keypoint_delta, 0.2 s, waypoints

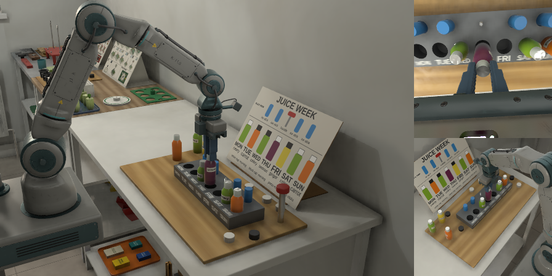R 14 577 1254, 1 100 0, 50 -1 -87, 21. Base. Camera 1576, 0 38 92, 100 -1 0

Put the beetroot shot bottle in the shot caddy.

R501506500511500483490500519 B500500500
